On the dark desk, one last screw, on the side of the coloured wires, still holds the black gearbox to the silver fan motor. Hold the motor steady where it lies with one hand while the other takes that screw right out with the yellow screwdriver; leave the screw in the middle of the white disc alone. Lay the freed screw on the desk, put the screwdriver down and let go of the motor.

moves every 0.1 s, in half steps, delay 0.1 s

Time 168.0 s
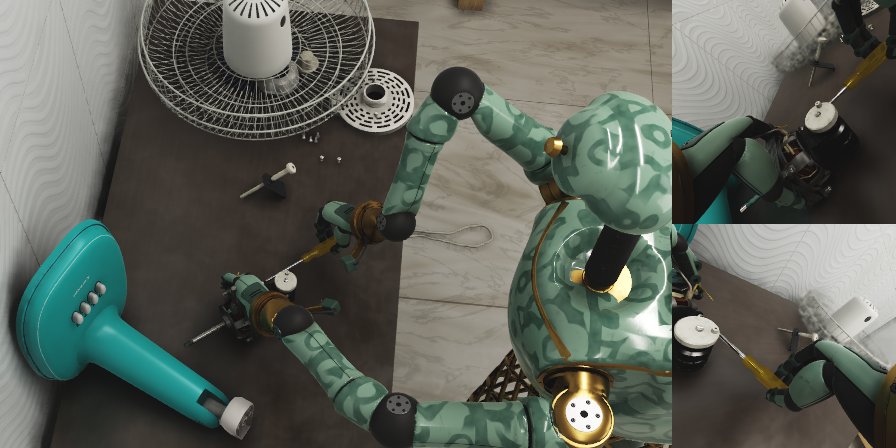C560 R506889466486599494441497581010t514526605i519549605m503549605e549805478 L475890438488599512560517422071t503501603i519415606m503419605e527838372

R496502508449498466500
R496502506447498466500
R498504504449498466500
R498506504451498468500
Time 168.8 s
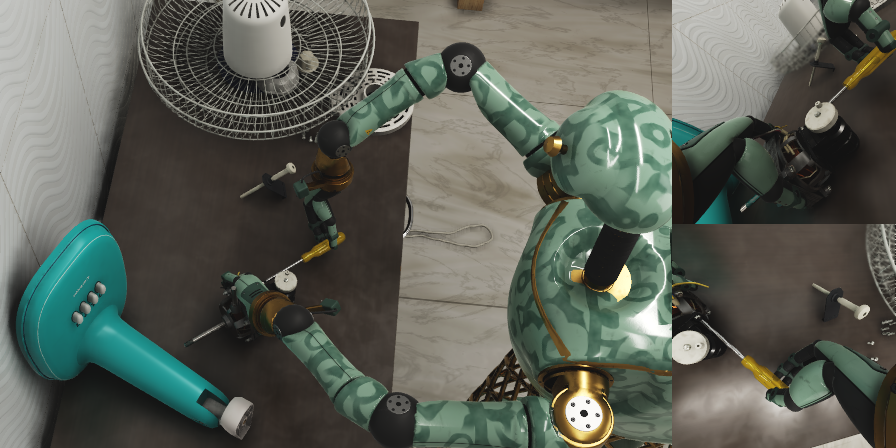C560 R506889467529567431458573554010t514526605i519549605m504549605e553822501 L475890438488599512560517422071t503501603i519416606m504419605e527838372

R500506500467498477500
R500504500471500481500
R498502496482500487500t503519493i498488495
R496500494498500498500
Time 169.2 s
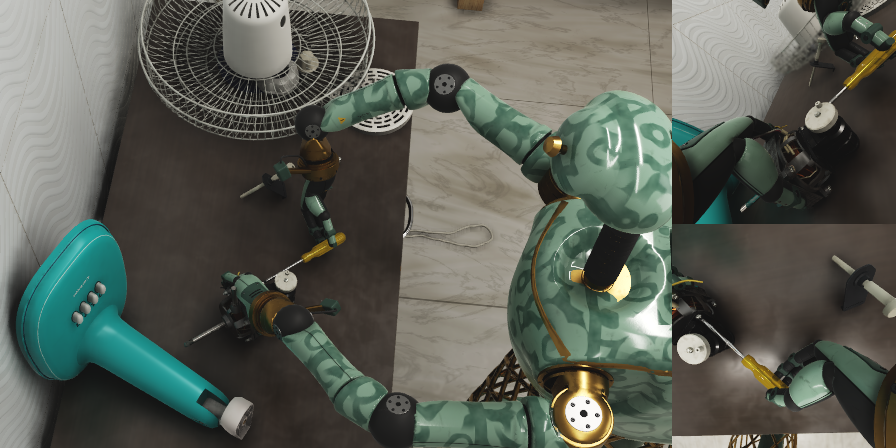C560 R506890467539540417472591531010t514526605i519549605m504549605e549833500 L475890438488599512560517422071t503501603i519416606m504419605e527838372

R498496494524500515500
R500492494545502529500
R502490492561502540500
R502488490569502546500
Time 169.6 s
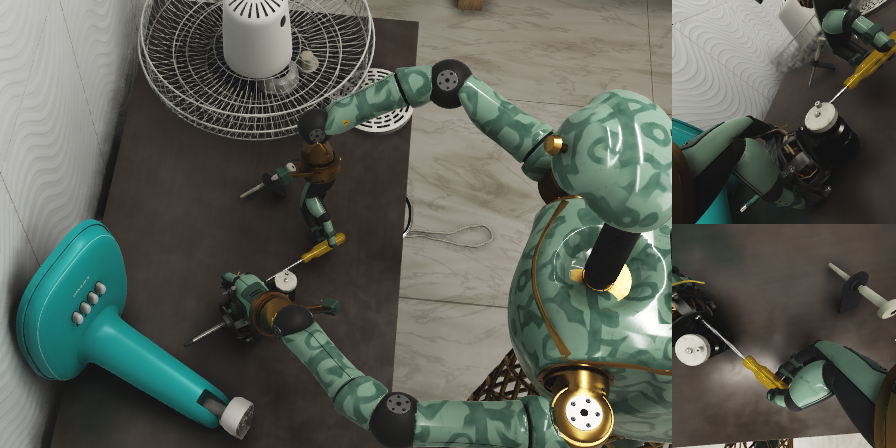C560 R506890467535555424465583544010t513527605i518549605m503550605e551828501 L475890438488599512560517422071t503501603i519416606m503419605e527838372

R504488486572500550500
R506490486572500552500
R506492486570500550500
R506494486565500546500
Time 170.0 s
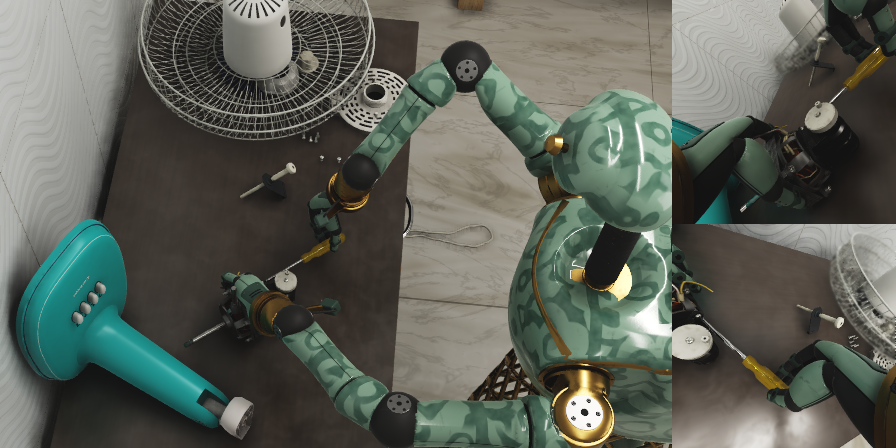C560 R506889467507594465444533576010t512527605i518549605m503550605e552807489 L475890438488599512560517422071t503501603i518416606m503419605e527838372

R506494492539500529500
R506498500510498510500
R504502506480498487500
R502502508457500471500
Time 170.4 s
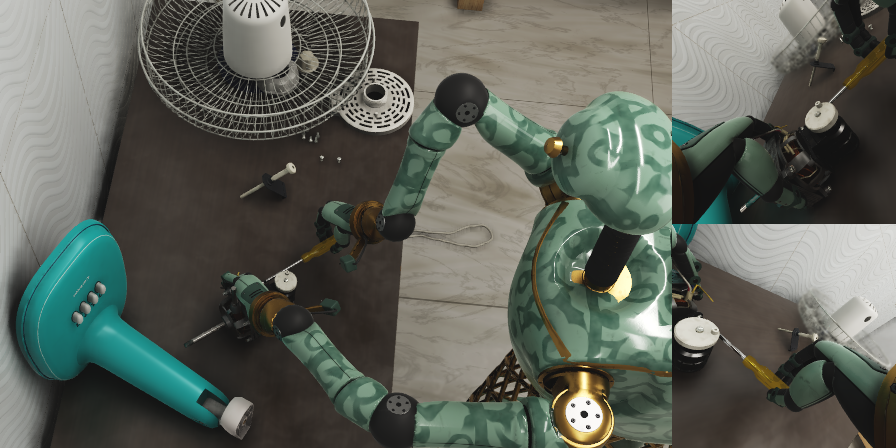C560 R506889466486599494441496581010t513527605i518550605m503550605e549802473 L475890438488599512560517422071t503501603i519415606m503419605e527838372

R498500508447500466500e521528593
R496502506447498466500e515550593
R496504504449498466500
R498506504451498468500
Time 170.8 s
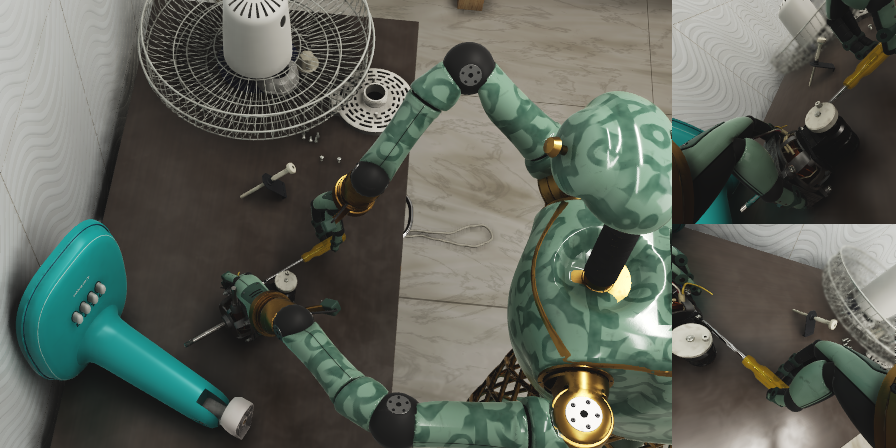C560 R506889467510591460445539574010t513527605i518550605m503550605e554807491 L475890438488599512560517422071t503501603i519416606m504419605e527838372

R500508504455498469500
R500506502459498471500
R500506500461498475500
R500506500463498477500
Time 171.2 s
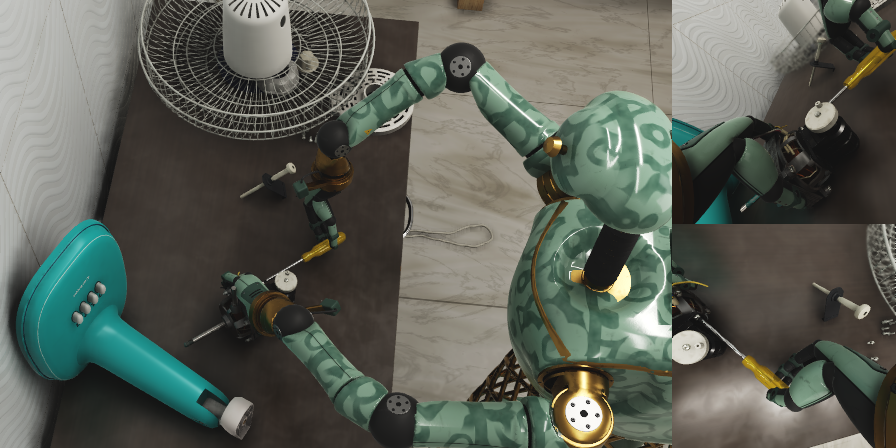C560 R506889467529567432458573554010t513527605i518550605m503550605e553821501 L475890438488599512560517422071t503501603i519416606m504419605e527838372

R500506500465498477500
R500504498469500479500
R498502496482500487500
R496502494
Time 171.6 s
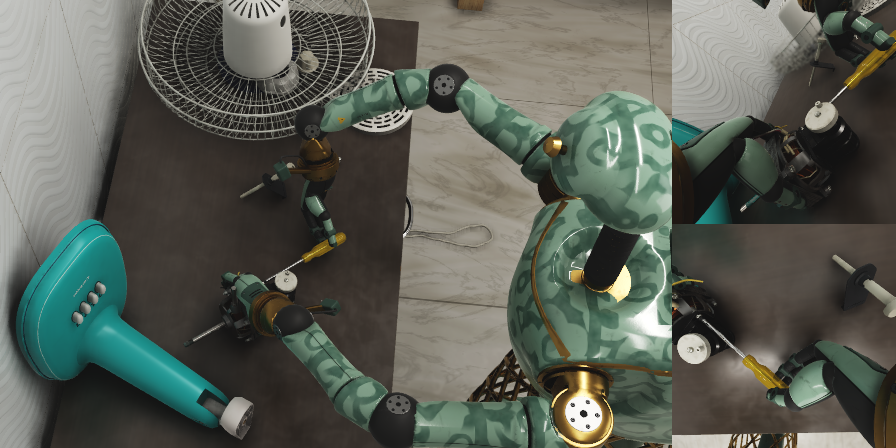C560 R506890467539540417473591531010t513527605i518550605m503550605e549833499 L475890438488599512560517422071t503501603i519416606m504419605e527838372

hold
hold
hold
R498496496525502517500e512472512
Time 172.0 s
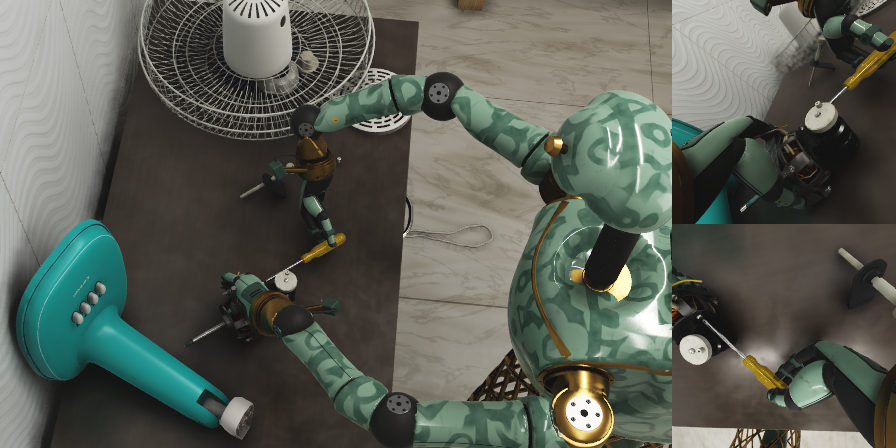C560 R506890467541537416475592528010t513527604i518550605m503550605e548834498 L475890438488599512560517422071t503501603i518416606m503419605e527838372

R500492496549502532500
R502488492561502542500
R502488490567500546500
R504488486572500550500
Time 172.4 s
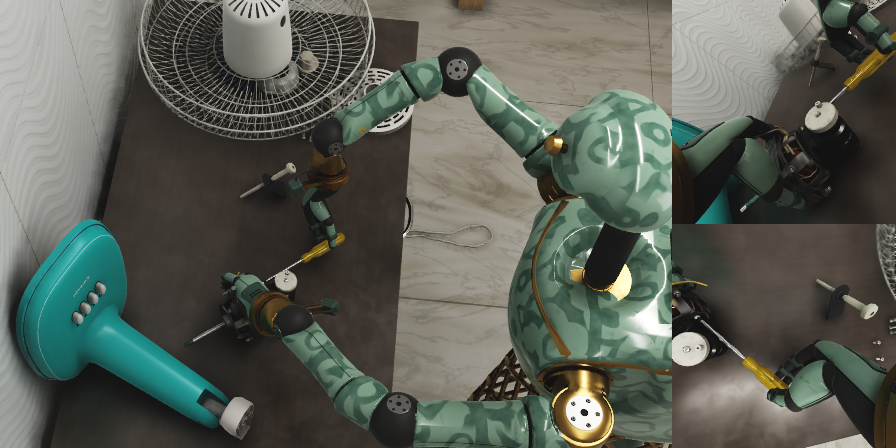C560 R506890467527572436456568558010t512527604i518550605m503550605e552823501 L475890438488599512560517422071t503501603i519416606m503419605e527838372

R506488486574500552500e491414418
R508490486570500550500
R506494488565500546500
R506496492539500529500
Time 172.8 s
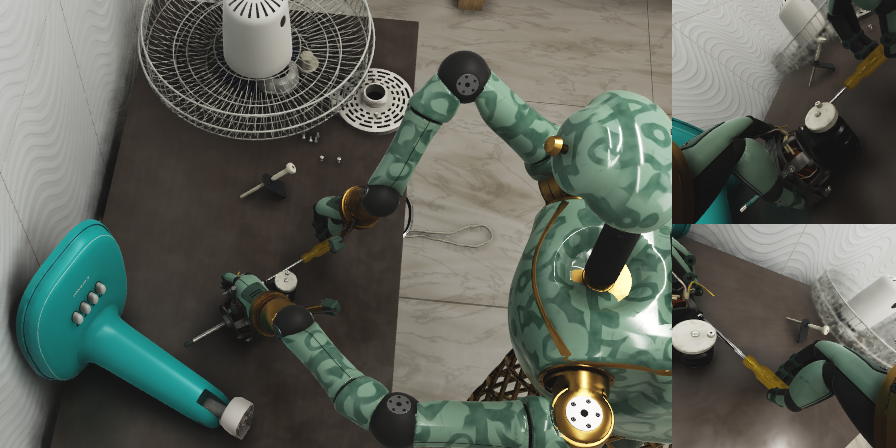C560 R506889466495599484441510580010t513527604i518550605m503550605e551805485 L475890438488599512560517422071t503500603i519415606m503419605e527838372

R506498498508500510500
R504500506478500487500
R500502508459498471500
R498502508449498466500
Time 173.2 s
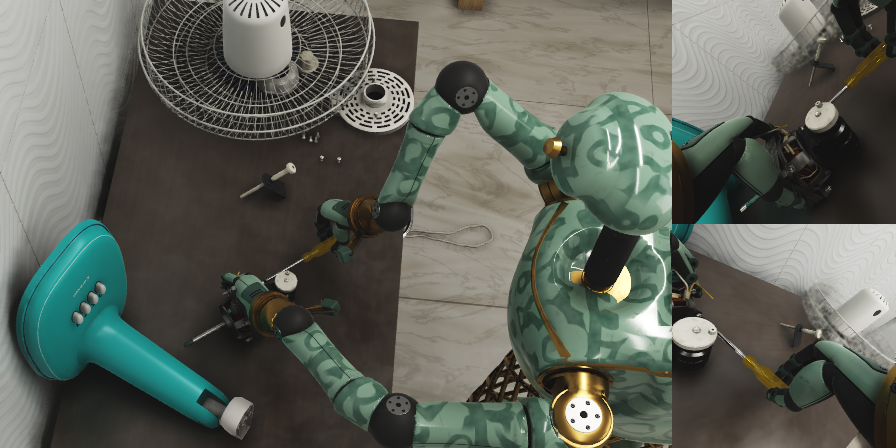C560 R507889467494599484442510581010t513527605i518550605m503550605e550804479 L475890438488599512560517422071t503501603i519416606m504419605e527838372

R496502506447498466500
R496504506449498466500
R498506504451498468500
R500506502455498471500
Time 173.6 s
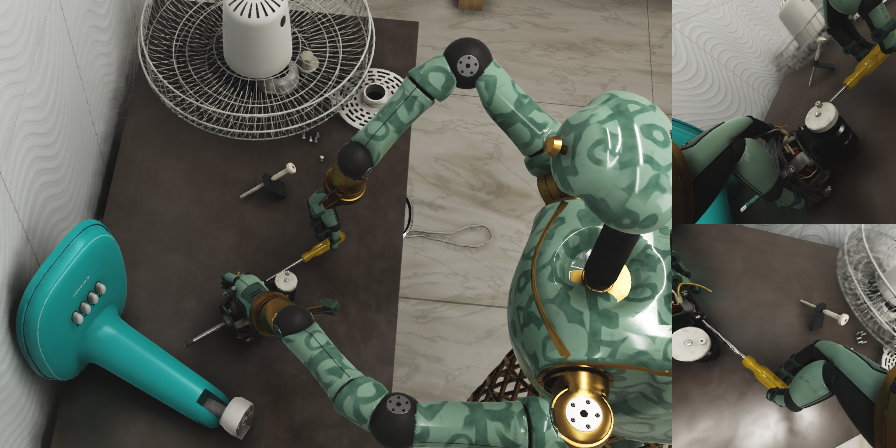C560 R506889467518583447449554567010t513527605i518550605m503550605e554812496 L475890438488599512560517422071t503501603i519416606m504419605e527838372

R500506502459498471500
R500506502461498473500
R500506500461498475500
R502506500465500477500
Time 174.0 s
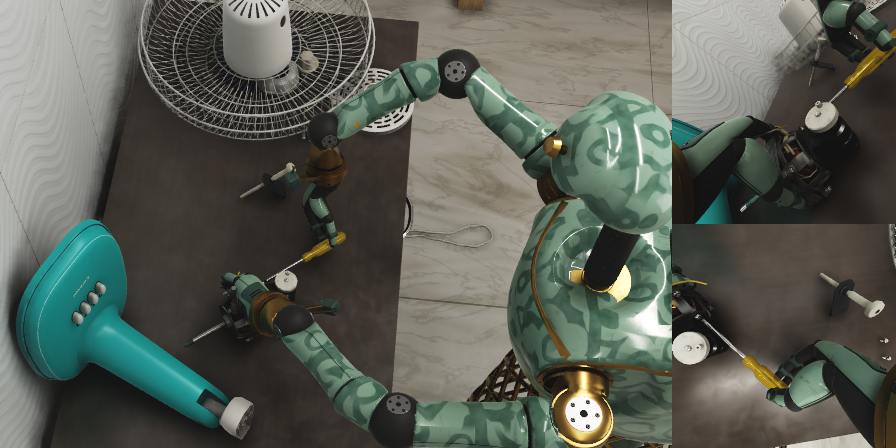C560 R506890467534556425464582545010t513527605i518550605m503550605e552825501 L475890438488599512560517422071t503501603i519416606m504419605e527838372

R500506498471500481500
R498504496482500489500
R496500494498500498500
R498496494524500513500e508480506
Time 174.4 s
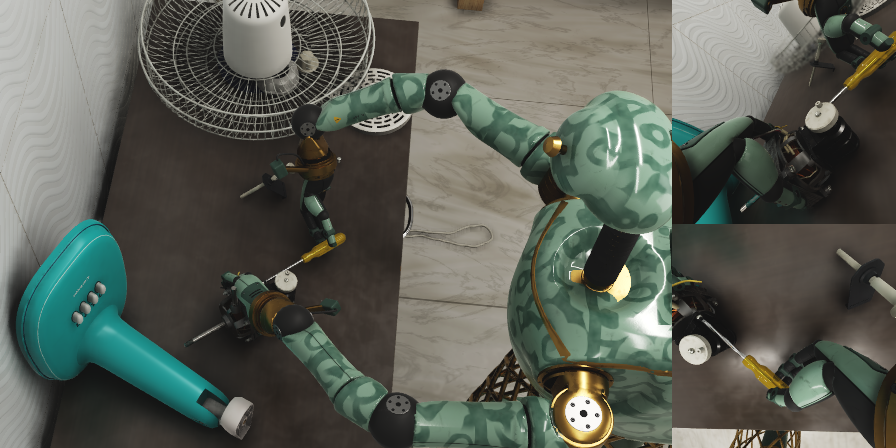C560 R506890467540537416474592529010t513527604i518550605m503550605e549834499 L475890438488599512560517422071t503501603i519416606m504419605e527838372

R500492494547502530500t503518493i499488496m501494497
R500488492561502542500
R502488490567500546500
R504488488570500550500
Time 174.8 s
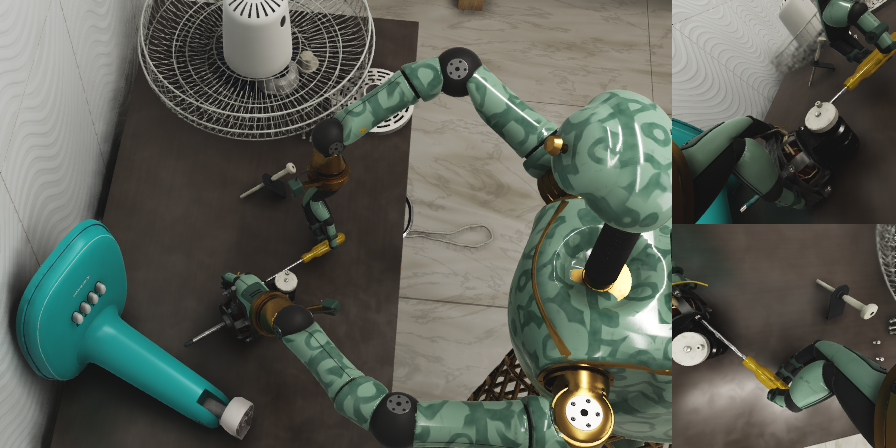C560 R506890467527572436456568558010t512527604i517550606m504550605e553824501 L475890438488599512560517422071t503501603i519416606m504419605e527838372

R506490486574500552500e490416424
R508492486572500550500e475438401
R506494488565500546500
R506496492539500529500
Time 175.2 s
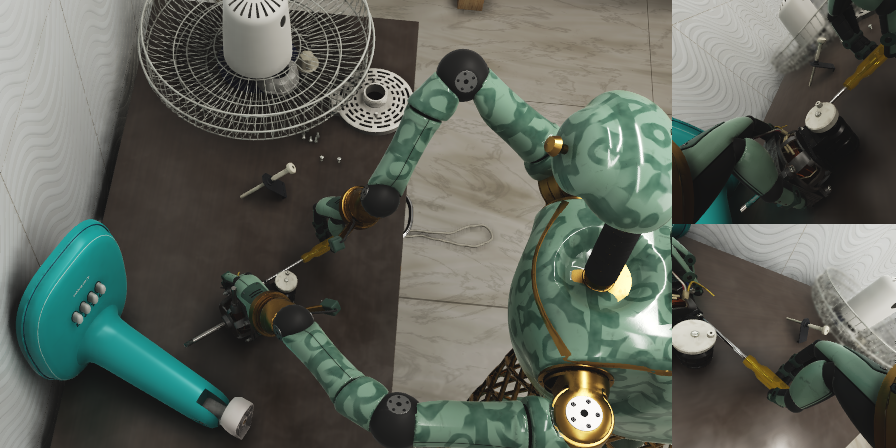C560 R506889466495599484441510580010t512527604i517550606m504550605e551807487 L475890438488599512560517422071t503500603i519416606m504419605e527838372

R508498498510500508500
R504500506478500487500
R500502508457498471500
R498502508449498466500
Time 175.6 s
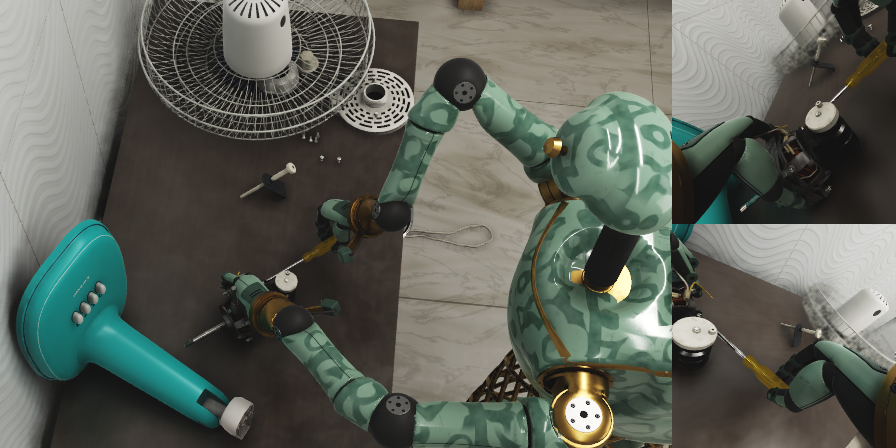C560 R507889467494599484441510580010t513527604i517550606m504550605e550805482 L475890438488599512560517422071t503501603i519416606m504419605e527838372

R496502506447498466500
R496504504449498466500
R498506504451498468500m499495499
R500506504455498471500
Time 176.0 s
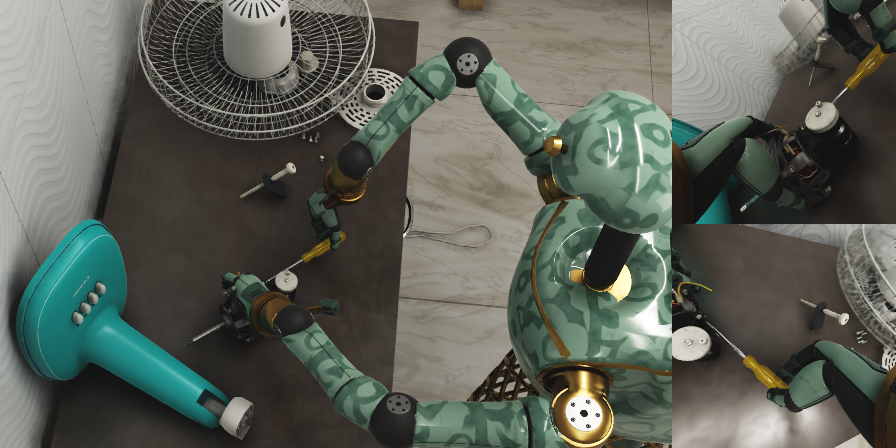C560 R506889467518583447449554567010t513527604i517550606m504550605e554813497 L475890438488599512560517422071t503501603i519416606m504419605e527838372

R500506504459498471500
R500506500461498473500t503517494i500487495m500494497
R500506500463500477500
R500506500465500477500
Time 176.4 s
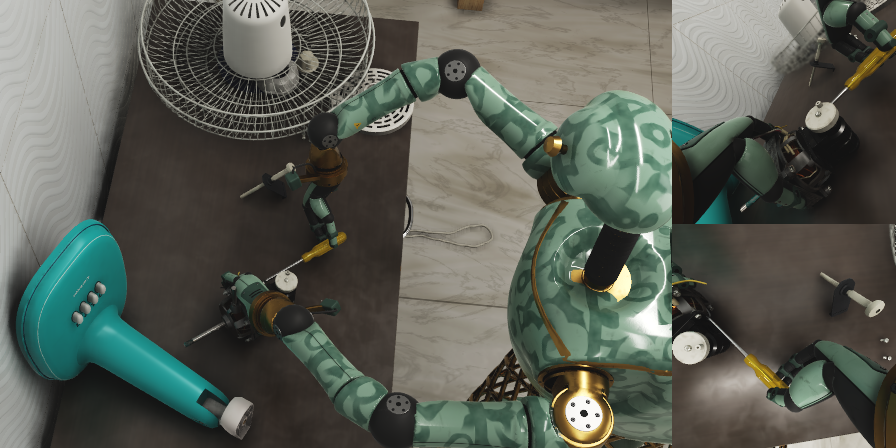C560 R506890467534556425464582545010t514527604i517550606m503549605e552825502 L475890438488599512560517422071t503501603i519416606m504419605e527838372

R500506498469498479500
R498504496482498489500
R496500494500500500500
R498496494524502515500
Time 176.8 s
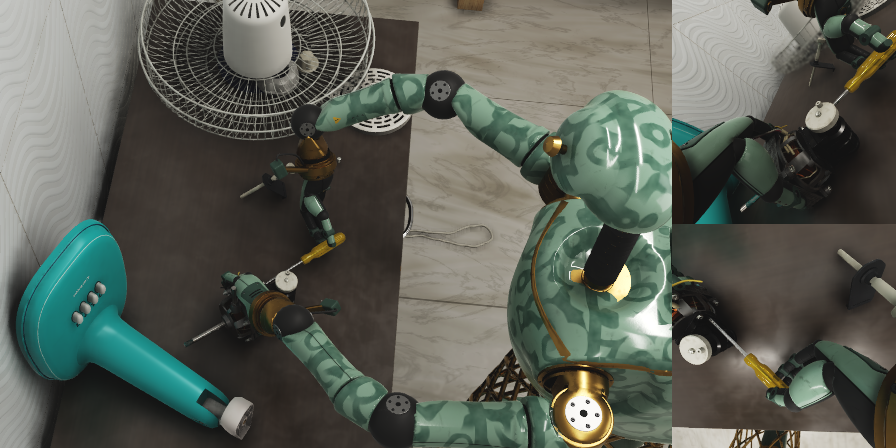C560 R506890467540538417474592529010t514527604i518550606m503549605e549834499 L475890438488599512560517422071t503501603i519416606m504419605e527838372

R502492496545502529500
R504490494559502540500t501518494m501495498
R504490492567500544500
R506490488571500546500
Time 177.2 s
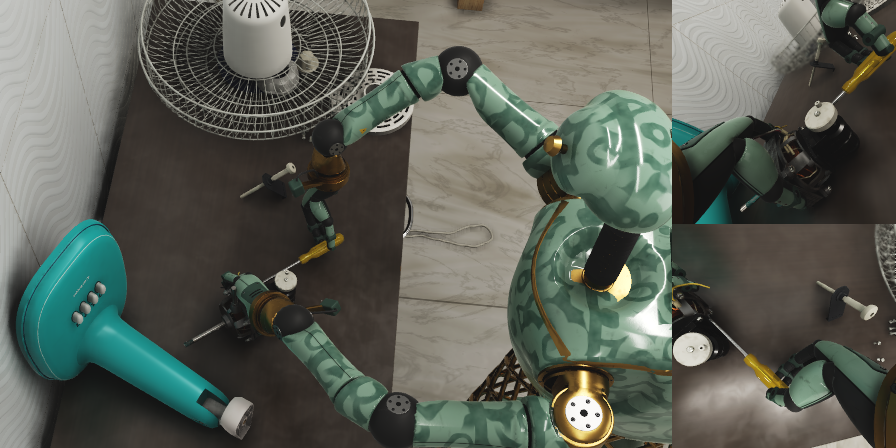C560 R505890466526572436455568558010t514527604i518550606m504549605e553823501 L475890438488599512560517422071t503501603i519416606m504419605e527838372

R510490488572502548500
R510494488570502548500
R508496490565500544500
R508496494539500527500
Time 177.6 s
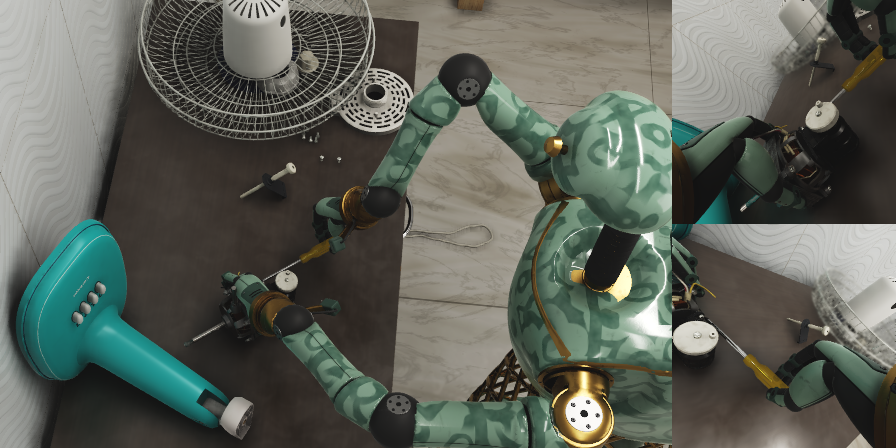C560 R506889466494599484441509580010t514527605i518550606m504549605e551804482 L475890438488599512560517422071t503500603i519416606m504419605e527838372

R508500500508500508500
R504502508478500485500
R500504510457500471500e519514581
R496504508447500466500e519532593
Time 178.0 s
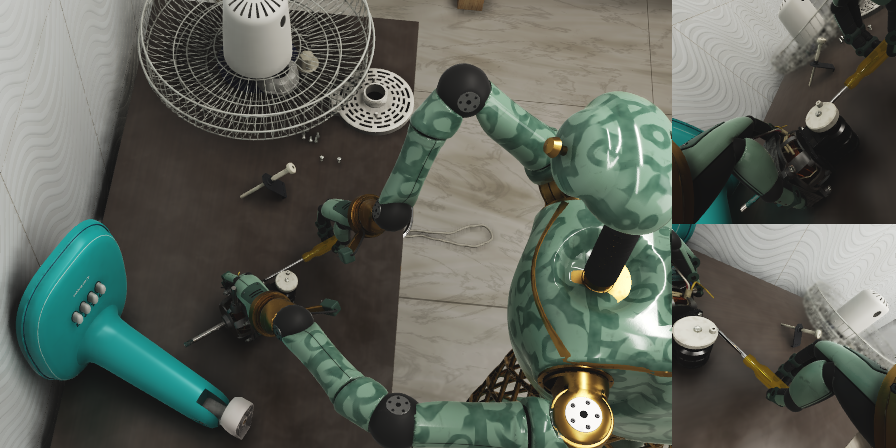C560 R507889467494599484441509580010t514527605i518550606m504549605e550802477 L475890438488599512560517422071t503500603i519416606m504419605e527838372

R494502506447500466500e513550588
R496504506449498466500
R498506506451498468500
R500506504455498471500
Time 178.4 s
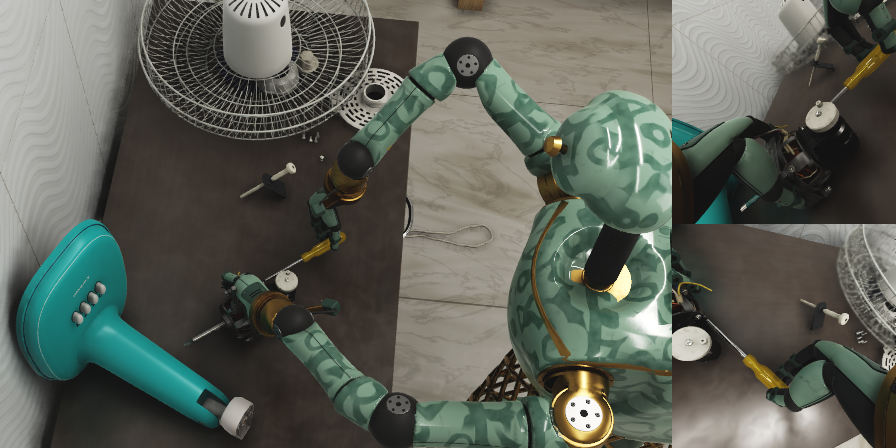C560 R506889467518583447449554567010t514527605i518550606m504549605e554811496 L475890438488599512560517422071t503501603i519416606m504419605e527838372

R500506502459498471500
R500506500461498473500
R500506498463498475500
R500506500465500477500
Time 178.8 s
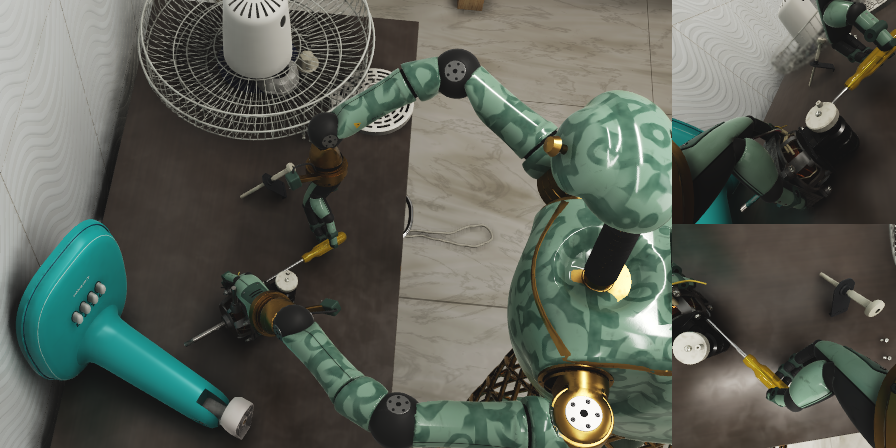C560 R506890467534556425464582545010t514527605i518550606m504549605e552825501 L475890438488599512560517422071t503501603i519416606m504419605e527838372

R500506500471500481500
R498502496482500489500t500518494
R496500494
R498500494
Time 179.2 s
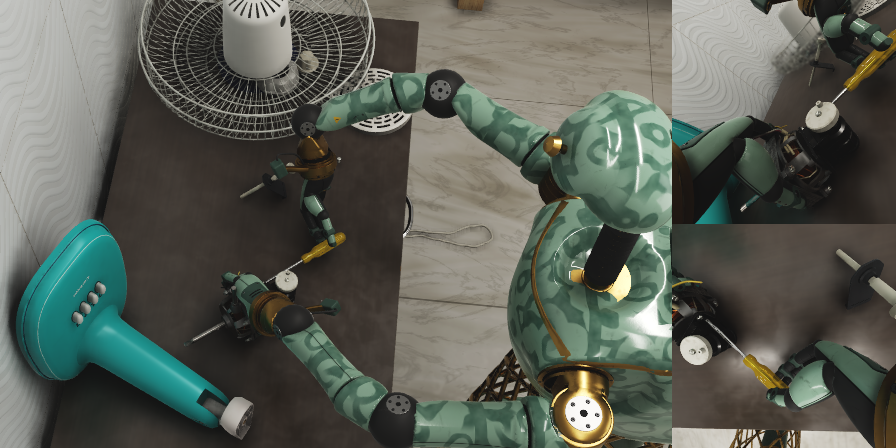C560 R506890467540538416474592529010t513527605i518550606m504549605e549834499 L475890438488599512560517422071t503501603i519416606m504419605e527838372

R500500496
hold
hold
R500500496
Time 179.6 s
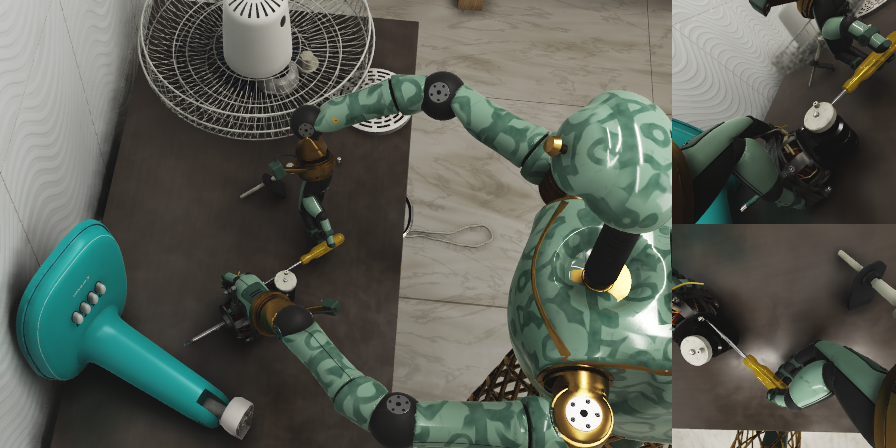C560 R505890466540537416474592529010t513527605i518550606m504549605e548834498 L475890438488599512560517422071t503501603i519416606m504419605e527838372

R498500496
R496500494
R496498494500500500500
R496498494
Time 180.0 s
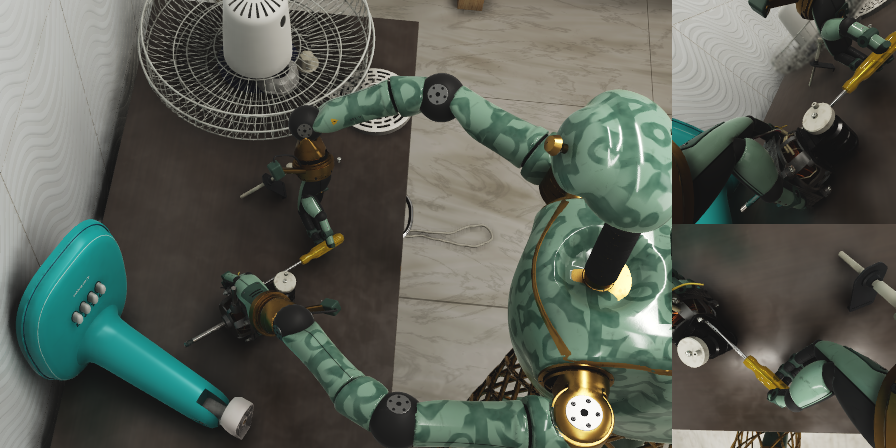C560 R505890466540538416474592529010t512527605i517550606m504549605e547834497 L475890438488599512560517422071t503501603i519416606m504419605e527838372

hold
Rt503518494m500495498 L506508500
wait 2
R508500500
R516500507
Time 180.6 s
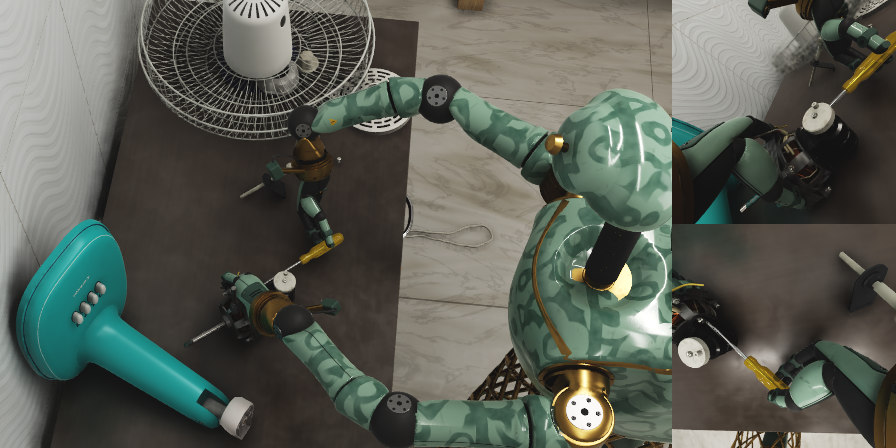C560 R505890466540537417475592529010t511527605i517550606m504549605e547835497 L475890438488599512560517422071t503501603i518416606m503419605e527838372

R512500506500498502500
R504498506500494504500
R500498504498494506500
R500498502498494506500t503518494
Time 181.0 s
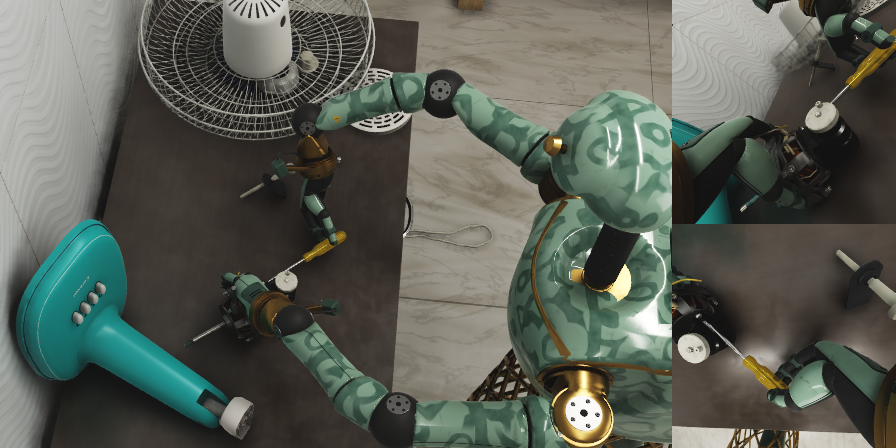C560 R506890468541538417472592528010t512527605i518550606m504549605e548834499 L475890438488599512560517422071t503501603i519416606m504419605e527838372

R500500502
L506508498
hold
hold
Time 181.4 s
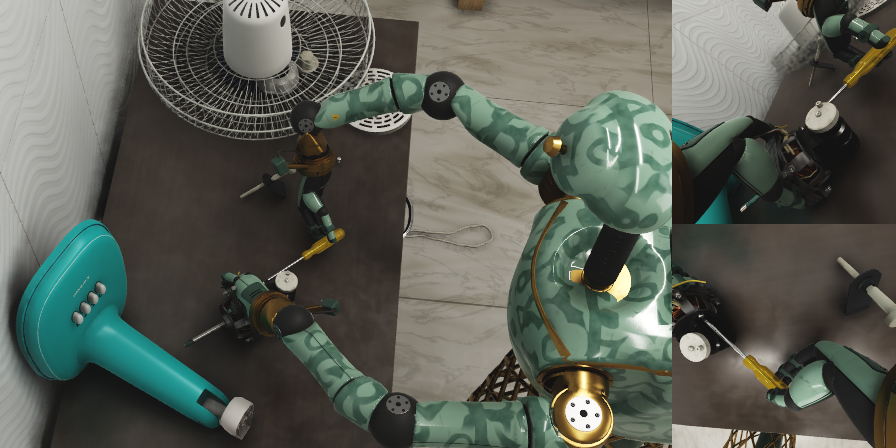C560 R505890468543538418469591526010t513527605i518550606m504549605e548835499 L475890438488599512560517422071t503501603i519416606m504419605e527838372

hold
L506508500
R502500498
R500500498
R498500496
hold
